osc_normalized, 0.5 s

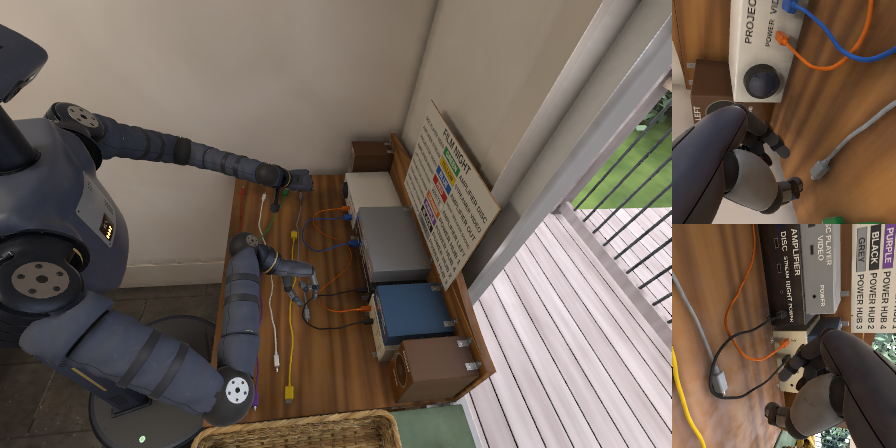R 511 -184 96, 14 -62 -77, 98 19 2, 14, tips 15 26 124, 15 68 125, 6 43 74, -10 40 66, -21 39 60. L 639 273 54, 19 60 -78, -96 28 -2, 12, tips 15 -28 124, 15 -66 125, 7 -43 74, -10 -40 66, -21 -39 60. Base. Camera 362 -593 870, 30 60 -74, 93 -36 9

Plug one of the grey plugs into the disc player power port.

[0.000, 0.000, 0.000, 0.000, 0.000, 0.000, 0.70, 0.000, 0.000, 0.000, 0.000, 0.000, 0.000, 0.000, 0.000, 0.000, 0.000, 0.000, 0.000, 0.000, 0.000, 0.000, -0.005, 0.034, -0.221, 0.002, 0.001, -0.043, 0.78, 0.000, 0.015, 0.001, -0.002, -0.011, 0.003, 0.000, 0.000, 0.000, 0.000, 0.000, 0.000, 0.000, 0.000, 0.000, 0.000, 0.000, 0.000]
